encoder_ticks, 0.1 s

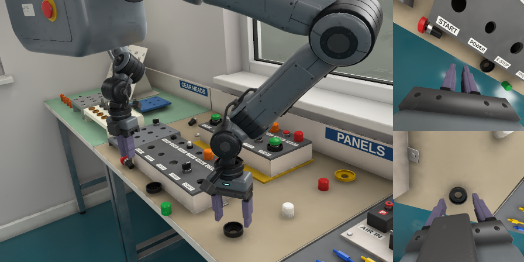R joints 43 66 -117 122 -27 -47 106, 138 -287 44, 0 0 -100, 26 -96 0, 65. L joints 65 29 -126 127 -61 -46 8, 163 150 99, 0 0 -100, 10 -100 0, 18. Torso joints 590. Base. Camera -474 -803 601, 66 66 -37, 67 -73 -10
2542,2798,718,3439,1743,1514,3256,65,2783,2380,609,3493,1355,1522,2143,18,590,0,0,2048

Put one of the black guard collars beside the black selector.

2540,2788,721,3429,1734,1520,3265,65,2784,2381,609,3494,1355,1522,2143,18,590,0,0,2048
